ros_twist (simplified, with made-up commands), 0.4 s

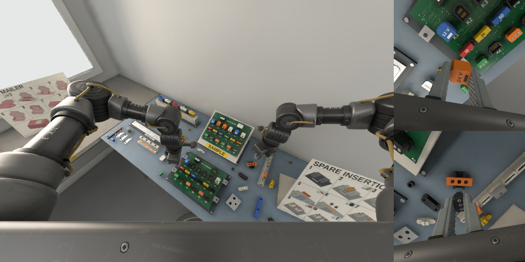R 444 -319 117, 1 0 -100, 36 -93 1, 14. L 420 98 116, -1 0 -100, -100 8 1, 27. Base. Head 0 52. Camera 126 -1 739, 62 0 -79, 0 -100 0

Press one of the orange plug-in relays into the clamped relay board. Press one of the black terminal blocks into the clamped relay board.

right_twist: {linear: {x: -0.178, y: 0.210, z: 0.000}, angular: {x: 0.00, y: 0.01, z: 1.82}}
right_gripper: {position: 0.000}
left_twist: {linear: {x: 0.012, y: -0.150, z: -0.052}, angular: {x: -0.01, y: 0.00, z: -0.99}}
left_gripper: {position: 0.000}
cmd_vel: {linear: {x: 0.000, y: 0.000}, angular: {z: 0.000}}
head: {pan: 0.00, tilt: 0.00}
